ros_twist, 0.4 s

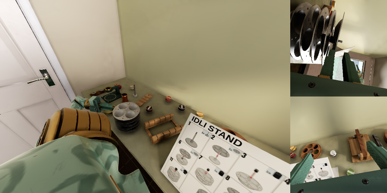R 440 -296 454, 85 19 -50, 22 -98 1, 110. L 191 578 140, 76 -65 -6, 5 -4 100, 17. Base. Head 59 34. Camera 135 76 536, 43 70 -56, 85 -52 0

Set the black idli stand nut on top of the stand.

right_twist: {linear: {x: 0.000, y: 0.000, z: 0.000}, angular: {x: 0.00, y: 0.00, z: 0.00}}
right_gripper: {position: 0.110}
left_twist: {linear: {x: -0.031, y: 0.038, z: 0.007}, angular: {x: 0.43, y: -0.18, z: -0.26}}
left_gripper: {position: 0.056}
cmd_vel: {linear: {x: 0.000, y: 0.000}, angular: {z: 0.000}}
head: {pan: 0.00, tilt: 0.00}
